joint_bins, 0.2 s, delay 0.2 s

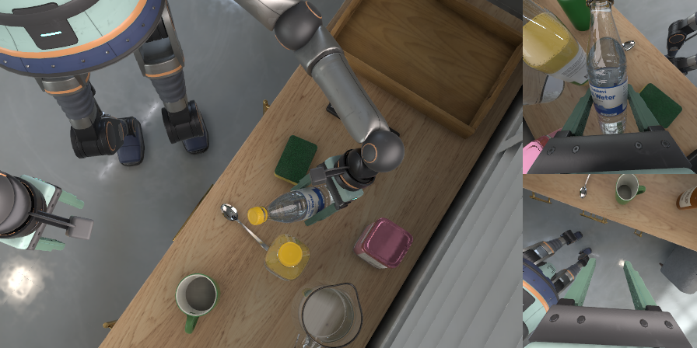R joints 111 0 -92 56 -71 100 0, 489 16 338, -1 0 -100, 85 -53 0, 53. L joints 34 43 -4 66 71 -100 94, 495 389 95, 15 -52 -84, -98 -20 -5, 57. Torso joints 377. Camera 624 279 1039, -21 4 -98, 19 98 0

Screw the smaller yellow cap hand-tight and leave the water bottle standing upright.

125 130 132 129 125 129 81 160 108 117 154 139 151 135 140 166 128
